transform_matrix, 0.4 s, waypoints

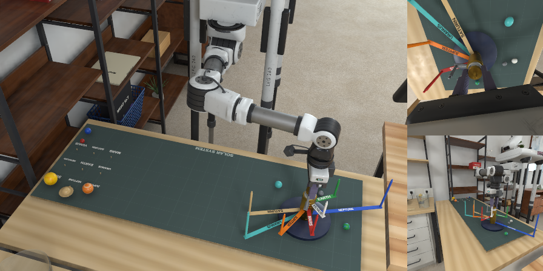R 670 377 147, 0 0 -100, -99 -16 0, 28. Base. Camera 1542 305 1086, -72 -21 -66, -29 96 0
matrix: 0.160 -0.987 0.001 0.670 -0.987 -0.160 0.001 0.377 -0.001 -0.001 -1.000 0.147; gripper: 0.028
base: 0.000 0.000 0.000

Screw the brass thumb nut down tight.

matrix: 0.162 -0.987 0.000 0.670 -0.987 -0.162 0.001 0.377 -0.001 -0.001 -1.000 0.147; gripper: 0.040
